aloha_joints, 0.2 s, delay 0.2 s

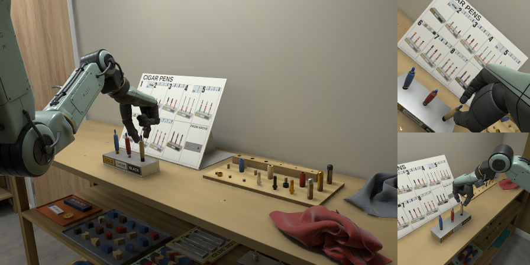R joints -50 4 114 -17 -79 21, 447 374 122, 8 2 -100, 89 44 8, 9, tips 20 37 149, 21 76 150, 8 53 87, -13 48 79. Torso joints 766. Camera 134 -702 414, 41 88 -26, 90 -43 -4
[-0.877, 0.068, 1.981, -0.291, -1.377, 0.367, 0.08, 0.020, 0.037, 0.149, 0.021, 0.076, 0.150, 0.008, 0.053, 0.087, -0.013, 0.048, 0.079, 0.766]

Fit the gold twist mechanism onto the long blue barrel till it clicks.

[-0.822, 0.082, 2.053, -0.241, -1.442, 0.284, 0.07, 0.019, 0.036, 0.149, 0.021, 0.076, 0.150, 0.008, 0.052, 0.089, -0.013, 0.048, 0.079, 0.766]
